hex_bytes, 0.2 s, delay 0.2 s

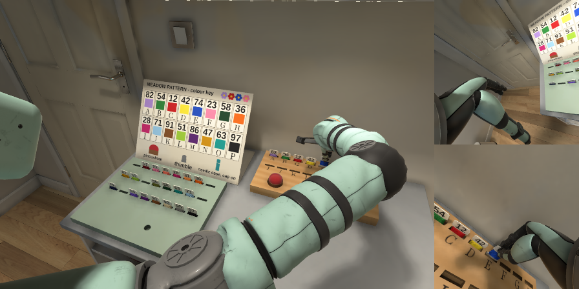R 323 568 677, 4 100 7, 53 -8 84, 0, tips 12 34 104, 20 42 105, 5 44 105. L -454 295 443, -1 100 0, 36 0 -93, 81, tips 13 10 103, 18 -89 104, 3 -90 105. Base. Camera 639, -3 59 81, 100 5 0

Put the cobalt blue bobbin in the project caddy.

8017FE834800800800FFF800800800800800800800800800800800800800800800000800800800800800800800800800800800800
